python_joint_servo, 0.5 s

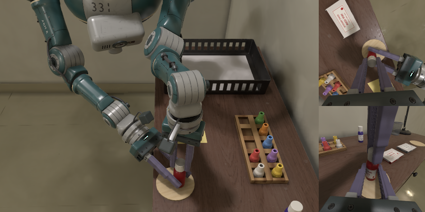R joints 34 -12 -53 49 -146 10 -14, 449 185 34, 61 72 -34, 76 -65 0, 29. L joints 60 -17 29 57 -35 -109 146, 446 181 86, 0 0 -100, -33 -94 0, 23. Torso joints 538. Camera 865 133 658, -73 0 -68, 0 100 0
right.servo_j([0.589, -0.207, -0.926, 0.854, -2.554, 0.171, -0.240])
right.gripper.move(0.029)
left.servo_j([1.055, -0.290, 0.506, 0.991, -0.613, -1.901, 2.554])
left.gripper.move(0.023)
torso.move(0.538)

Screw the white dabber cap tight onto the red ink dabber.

right.servo_j([0.590, -0.207, -0.926, 0.854, -2.554, 0.172, -0.241])
right.gripper.move(0.000)
left.servo_j([1.015, -0.201, 0.306, 0.991, -0.395, -1.951, 1.499])
left.gripper.move(0.000)
